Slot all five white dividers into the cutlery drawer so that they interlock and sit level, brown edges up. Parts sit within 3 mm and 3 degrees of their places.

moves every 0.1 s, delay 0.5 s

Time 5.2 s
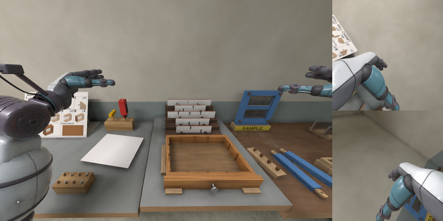C527 R611520345462493592588467534119t521486652i530630654m506630655e618641244 L440521362575495566566511426119t521513652i530370654m506370654e392632263

hold
R499500501502498499500t500503501i500497501m500496500 L501503500502501502500t500497501i500503501m500504500
R497501502504494497500t500507501i500493501m500493500 L504507500505503504500t500493501i500507501m500507500
R494502503507490495500t500510501i500490501m500490500 L507512501509506507500t500490501i500510501m500510500
R491502503509487493500t500511500i500490500m500489500 L509515501512508510500t500489500i500510500m500511500
R488501504510486491500t500510500i500490500m500489500 L511517503513509512500t500490500i500510500m500511500
R485500505511486491500t500510500i500490500m500489500 L513516504513509512500t500490500i500510500m500511500
R483499505512486491500t500510500i500490500m500490500 L515515507512509513500t500490500i500510500m500511500
R480499506512486490500t500511500i500490500m500489500 L517513509512509514500t500489500i500510500m500511500
R476496506511487489500t500511500i500490500m500489500 L519511512510509514500t500489500i500510500m500511500
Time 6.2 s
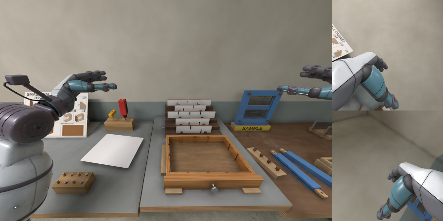C527 R609521345453489587583461540105t522495653i530620655m506621654e620642239 L442525362579496561560522424105t522505653i530380655m506379654e390633258

R472494506511488488500t500499500i500501500m500499500 L522509515509509515500t500501500i500499500m500501500
R468492507511490487500t500509500i500494500m500497500 L526506520506509517500t500491500i500506500m500503500
R463491507511491486500t500499500i500498500m500498500 L528503525503508518500t500501500i500502500m500502500
R459489507511492485500t500504500i500496500m500495500 L532499529500507518500t500496500i500504500m500505500e486446539
R455488507510493484500t500501500i500498500m500499500 L536496531497506519500t500499500i500502500m500501500e502455548
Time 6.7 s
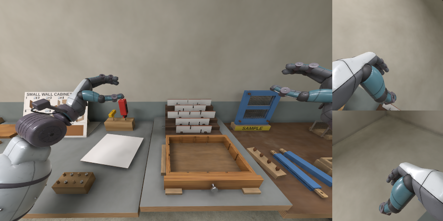C527 R599520347431484570563439548072t521511653i530604655m506604655e634634225 L450532364588503548540551424072t522489653i530396655m506396654e375628248

R452487507509495483500t501516498i500489498m500496499 L540494532495505519500t501484498i500511498m500504499
R450485506507497483500t500501500i500498500m500498500 L541493532493504519500t500499500i500502500m500502500
R452485505506499483500t500499500i500499500m500499500 L540494530493503517500t500501500i500501500m500501500
R459488504504500485500i500504501m500500501 L536495525493501515500i500496501
R464490504503501486500 L533497521494500514500
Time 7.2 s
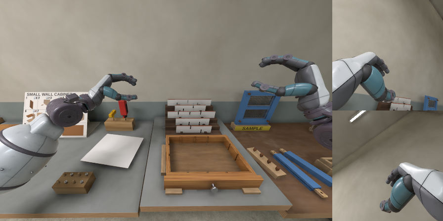C527 R580516350417490555538418542062t521516653i530599655m506598655e656607224 L465535376589527536512564424062t522484653i530401655m506402655e359602258

R467491503501502487500i500501500 L533498518494499513500i500499500
R469492503500503487500 L535500517495498513500e526472532
R472494503499504487500e502473520 L536503516495498513500e527472530
R475496503499504486500e501473519 L539504516496497514500
R478499502497505485500e500474518 L544509515496496516500
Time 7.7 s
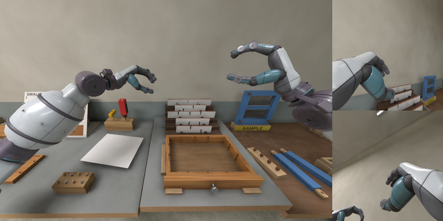C527 R557510353415508552512407534056t522520653i530595655m506597655e663587240 L484534390579555526489555417056t522480653i530405655m506404654e370585283

R482502502495505483500e500474516 L550513513497495518500
R489507502494506482500e501470511 L553517510499494519500
R498512502492506482500e504469503 L553520507501493519500
R508518501491505482500 L552525503502491519500
R518523501490504483500 L551527500503490519500
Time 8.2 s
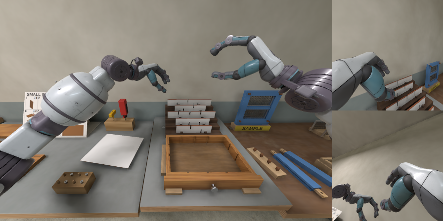C527 R543508355422528556491406534056t522520653i530596655m506596655e665573251 L501537398564574522480544413056t522480653i530404655m506404654e384572300

R529530501489503484500 L550529497504490519500
R536534501489503485500 L546528496505491517500e547486515
R541534500490502486500 L537525496505492514500
R542534500490500488500 L526517496504494510500
R543533500491499490500 L513509497502496505500
